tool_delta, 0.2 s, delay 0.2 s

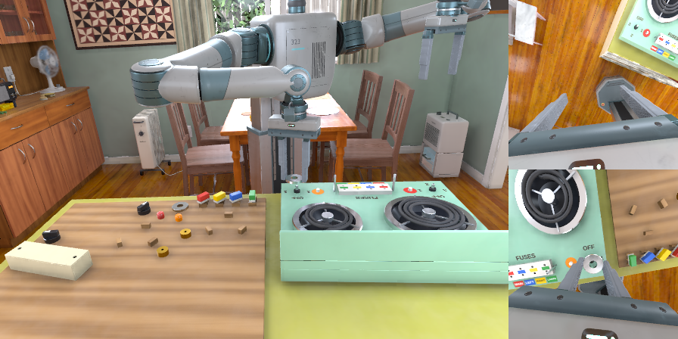R 89 394 841, 0 100 0, -93 0 38, 47. L 574 178 1095, 0 100 0, -89 0 -46, 128. Base. Camera 507, -2 40 92, 100 5 0

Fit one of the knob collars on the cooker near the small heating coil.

R495493505501500500490 L499500500 B500500500
